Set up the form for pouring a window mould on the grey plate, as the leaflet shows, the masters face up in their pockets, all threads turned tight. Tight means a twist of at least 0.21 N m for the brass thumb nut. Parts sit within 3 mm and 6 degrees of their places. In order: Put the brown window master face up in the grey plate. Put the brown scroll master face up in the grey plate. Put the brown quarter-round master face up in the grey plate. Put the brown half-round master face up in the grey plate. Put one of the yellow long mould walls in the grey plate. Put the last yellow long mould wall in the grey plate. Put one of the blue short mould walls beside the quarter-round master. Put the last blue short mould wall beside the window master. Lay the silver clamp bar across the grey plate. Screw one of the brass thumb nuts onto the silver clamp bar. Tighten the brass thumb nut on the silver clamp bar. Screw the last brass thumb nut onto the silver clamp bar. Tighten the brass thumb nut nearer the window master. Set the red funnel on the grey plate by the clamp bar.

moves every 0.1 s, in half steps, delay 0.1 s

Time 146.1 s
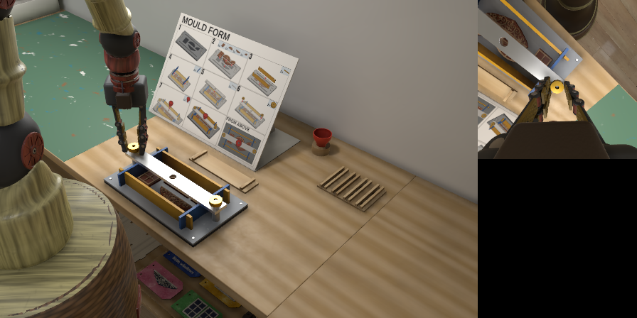C537 R435687515500600500400500500033e423528462

hold
hold
hold
R497498499500454500500
R497498499500408500500
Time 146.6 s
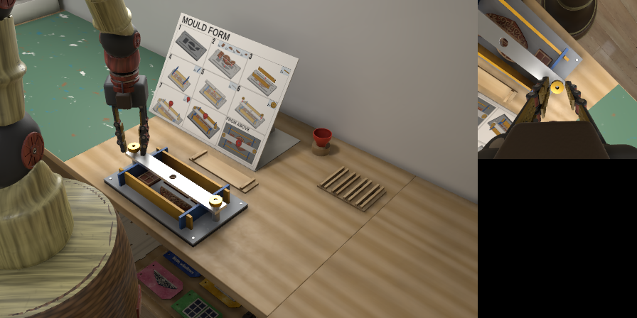C537 R435687515500600500400500496037e423528462

R499496498500390500500
R498496496500390500500
R498496496500392500500
R498498496501392502500
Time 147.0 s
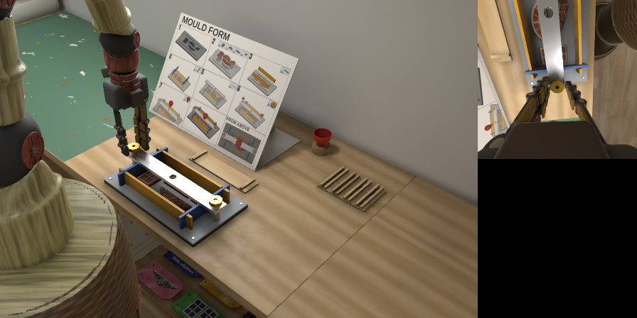C537 R435687515500600499434500425037e422528463

R499496498501390502500
R501496497500390500500
R499496498502390499500
R497498499500390500500
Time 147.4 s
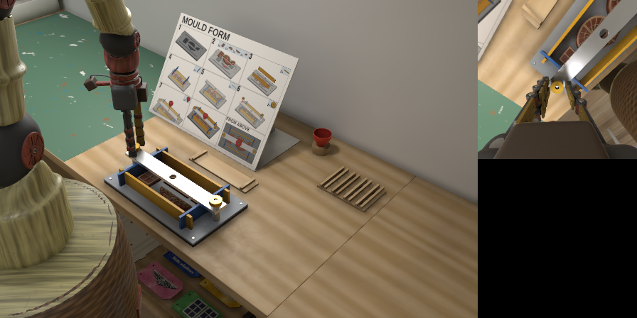C537 R435687515500600500511500401037e423528462

R499496498500392500500
R500496500501392502500
R499496498501390502500
R499498498500390500500
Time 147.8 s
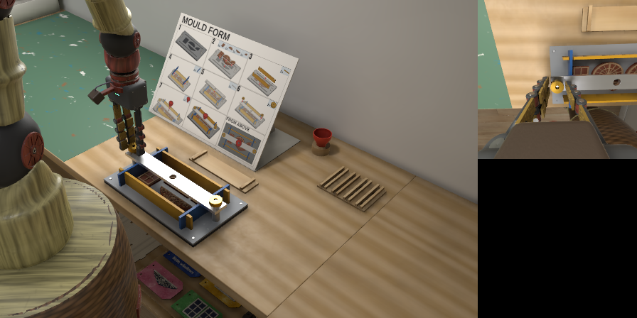C537 R435687515500600500581500441037e423528462

R499498498502390499500
R497496499502392499500
R497496499500392500500
R497496499500390500500
